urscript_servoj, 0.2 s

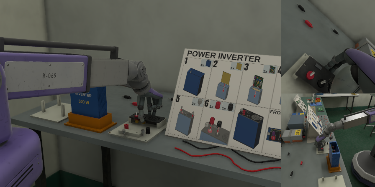R joints 18 78 193 -3 -41 4, 788 -226 29, 0 0 -100, 94 -35 0, 53, tips 15 11 122, 24 78 123, 7 80 123, -9 31 78, -18 32 70. Torso joints 628. Base. Camera -546 -453 535, 94 18 -29, 18 -98 -2
servoj([0.3088, 1.3605, 0.193, -0.0486, -0.7132, 0.0742])
rq_move(109)
set_thumb([0.015, 0.011, 0.122])
set_index([0.024, 0.078, 0.123])
set_middle([0.007, 0.080, 0.123])
set_ring([-0.009, 0.031, 0.078])
set_little([-0.018, 0.032, 0.070])
set_torso([0.628])
set_base([0.000, 0.000, 0.0000])

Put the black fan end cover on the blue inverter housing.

rq_move(116)
set_thumb([0.015, 0.010, 0.122])
set_index([0.024, 0.079, 0.123])
set_middle([0.007, 0.075, 0.123])
set_little([-0.018, 0.033, 0.071])
